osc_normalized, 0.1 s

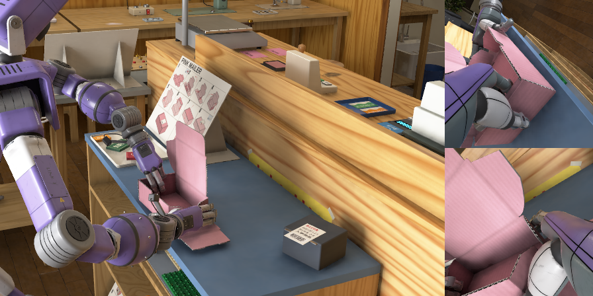R 480 -135 839, 12 93 -34, 99 -12 0, 96, tips 15 -37 106, 21 130 107, 4 131 108, -13 130 105. L 479 55 828, 36 0 -93, 2 100 1, 7, tips 17 -44 125, 23 -67 124, 5 -65 125, -10 -44 55. Base. Camera -123 -1613 1670, 41 83 -37, 90 -43 3

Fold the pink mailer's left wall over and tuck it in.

[0.000, 0.000, 0.000, 0.000, 0.000, 0.000, -1.00, 0.000, 0.000, 0.000, 0.000, 0.000, 0.000, 0.000, 0.000, 0.000, 0.000, 0.000, 0.000, 0.000, 0.000, 0.000, 0.000, 0.000, 0.000, 0.80, 0.001, 0.007, -0.003, 0.000, -0.017, 0.000, 0.000, -0.007, 0.000, 0.000, 0.000, 0.000, 0.000, 0.000, 0.000]
